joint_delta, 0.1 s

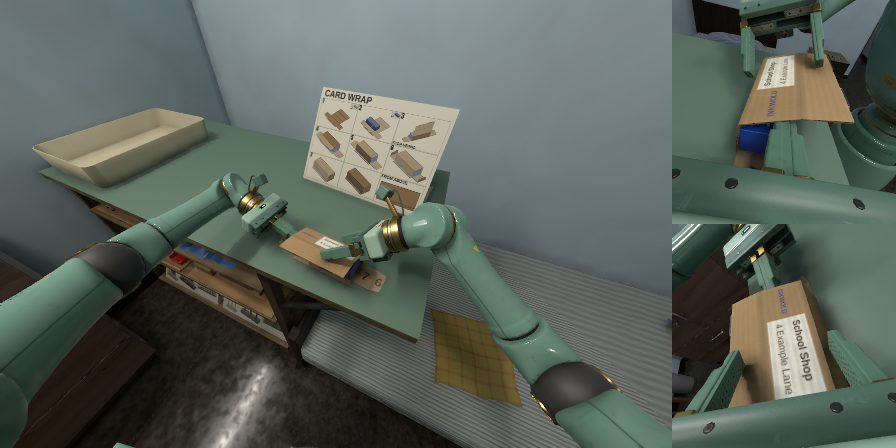R joints 52 14 -42 99 -132 80 -29, 517 69 72, 8 85 -52, 86 -32 -40, 89. L joints 68 36 -54 58 -88 116 -136, 542 175 53, -34 -89 -30, -93 36 0, 0. Torso joints 220. Base. Camera 199 14 456, 70 13 -70, 18 -98 0

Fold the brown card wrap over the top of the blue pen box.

R491510472532447473502491 L501499496498494497500500 B500500500
